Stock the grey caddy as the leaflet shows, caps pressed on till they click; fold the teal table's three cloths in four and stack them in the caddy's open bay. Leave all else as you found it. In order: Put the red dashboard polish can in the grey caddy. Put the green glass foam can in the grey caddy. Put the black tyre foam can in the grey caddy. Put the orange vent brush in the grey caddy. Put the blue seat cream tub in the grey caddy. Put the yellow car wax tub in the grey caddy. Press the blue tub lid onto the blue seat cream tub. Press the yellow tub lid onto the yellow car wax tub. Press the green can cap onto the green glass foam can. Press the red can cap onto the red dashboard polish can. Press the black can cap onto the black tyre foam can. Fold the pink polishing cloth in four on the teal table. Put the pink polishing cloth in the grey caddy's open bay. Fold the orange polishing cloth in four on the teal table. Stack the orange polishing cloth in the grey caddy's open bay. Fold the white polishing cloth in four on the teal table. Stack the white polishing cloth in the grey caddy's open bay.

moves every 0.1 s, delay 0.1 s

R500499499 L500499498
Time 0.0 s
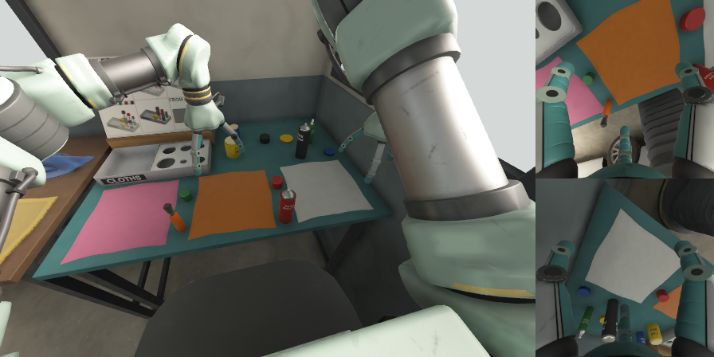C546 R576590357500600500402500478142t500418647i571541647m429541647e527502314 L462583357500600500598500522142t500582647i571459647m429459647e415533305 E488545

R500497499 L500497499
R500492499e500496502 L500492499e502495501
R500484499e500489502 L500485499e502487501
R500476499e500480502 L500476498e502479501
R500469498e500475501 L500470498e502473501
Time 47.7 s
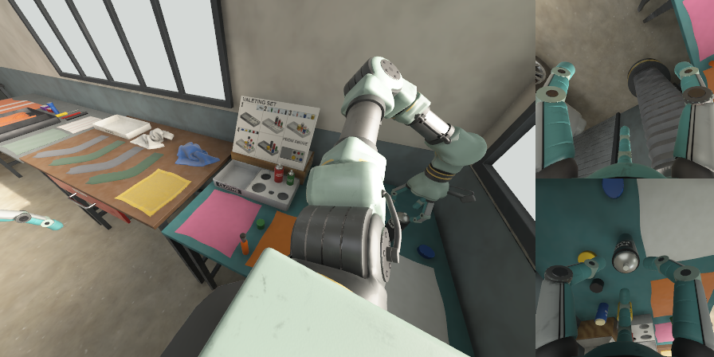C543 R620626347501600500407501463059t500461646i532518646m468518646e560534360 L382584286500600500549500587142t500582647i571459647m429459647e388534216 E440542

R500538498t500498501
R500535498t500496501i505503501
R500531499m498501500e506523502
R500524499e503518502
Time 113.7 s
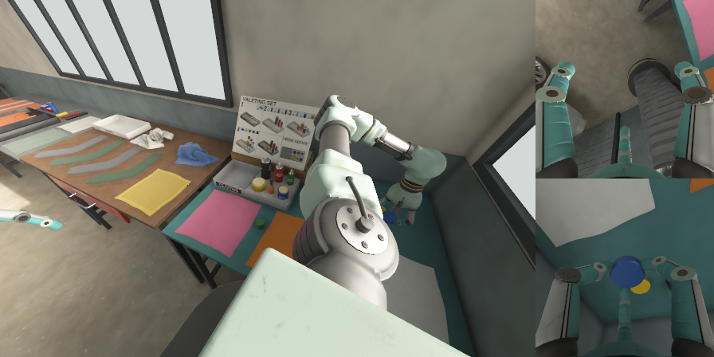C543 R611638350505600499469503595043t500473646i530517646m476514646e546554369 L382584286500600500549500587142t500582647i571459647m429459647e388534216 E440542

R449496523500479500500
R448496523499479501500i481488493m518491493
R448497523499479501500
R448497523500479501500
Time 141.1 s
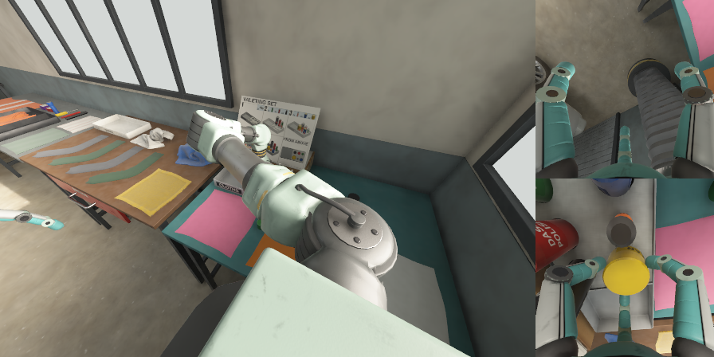C543 R493649408500600500411500455066t500462646i536521646m462522646e467557350 L382584286500600500549500587142t500582647i571459647m429459647e389534216 E440542

Ri505503500m495503500
Rm498501500
hold
hold
hold
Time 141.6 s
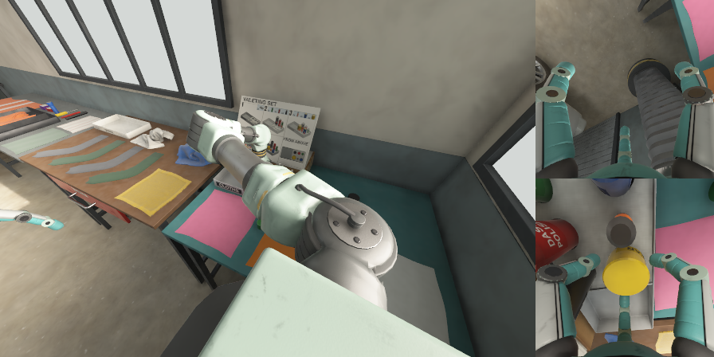C543 R493649407500600500411500455080t500452647i541524646m458524646e467557350 L382584286500600500549500587142t500582647i571459647m429459647e389534216 E440542

Rt500499501
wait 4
R500489498
R500478498
R499464494
R498457488
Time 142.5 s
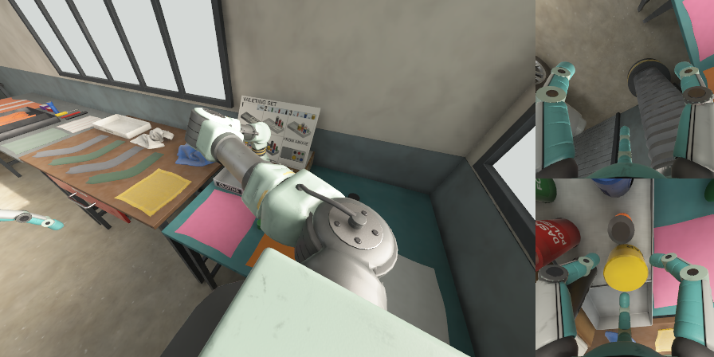C543 R492645407500600500411500455080t500452647i541524646m458524646e467555350 L382584286500600500549500587142t500582647i571459647m429459647e389534216 E440542

R494463474500504500500e484469481
R491474461500507500500
R488487450500510500500
R488494447500510500500
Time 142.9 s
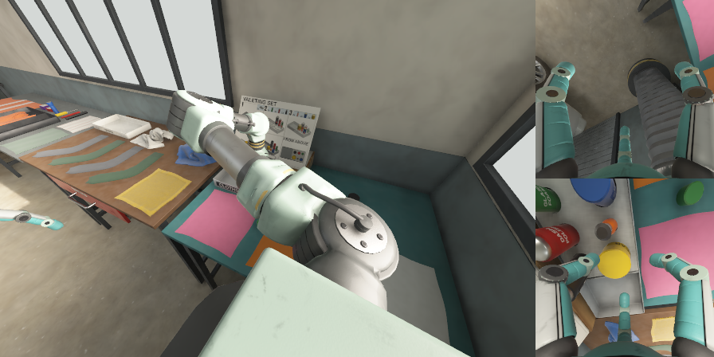C543 R490635399500600500409500459080t500452647i541524646m458524646e463544345 L382584286500600500549500587142t500582647i571459647m429459647e389533216 E440542

R492500450500512500500
R498505455499513500500
R504510460499516500500
R508514464499518500500e487509485
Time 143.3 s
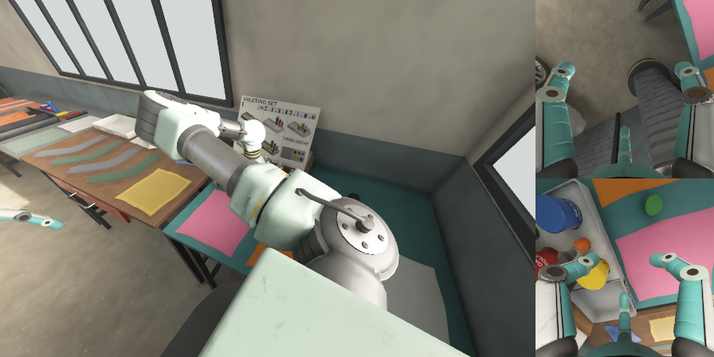C543 R488635384500600500404500472080t500452647i541524646m458524646e454542334 L382584286500600500549500587142t500582647i571459647m429459647e389533216 E440542

R510516465500519500500
R511517466500519500500
R511517465500519500500
R511517465500519500500
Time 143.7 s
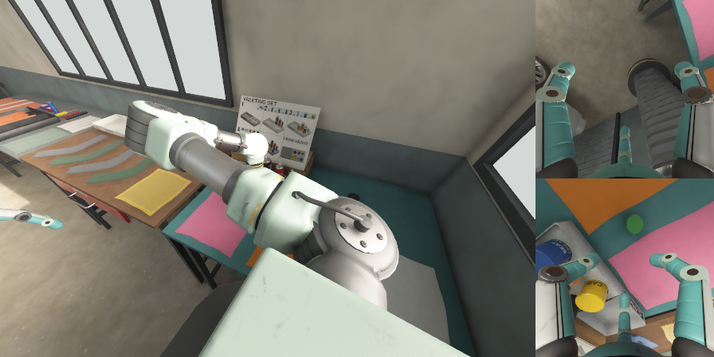C543 R491640373500600500400500492080t500452647i541524646m458524646e450544330 L382584286500600500549500587142t500582647i571459647m429459647e389533216 E440542

R511517467500519500500
R510516470500519500500
R509519476500514500500
R506521482500509500500
